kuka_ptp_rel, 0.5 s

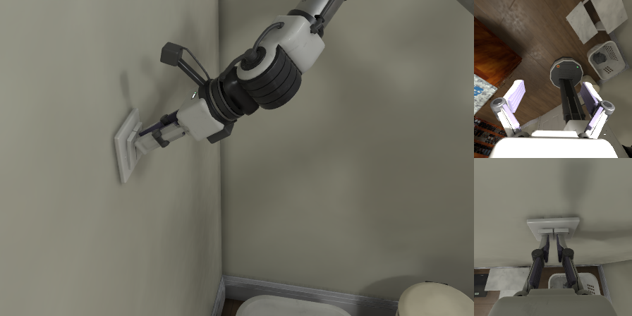R joints 157 52 106 -128 -49 104, 589 -629 1210, 58 -58 -58, -71 -71 0, 14. L joints 155 0 86 0 -68 0, 563 247 1310, 0 0 -100, 0 -100 0, 96. Torso joints 777. Camera 848 -20 1664, -46 -66 -60, -83 56 1

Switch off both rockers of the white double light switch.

R: PTP_REL {A1 -2.06, A2 -1.07, A3 -2.81, A4 0.98, A5 2.37, A6 -0.34}
L: PTP_REL {A1 -0.68, A2 -0.25, A3 -0.87, A4 0.17, A5 -0.34, A6 0.06}
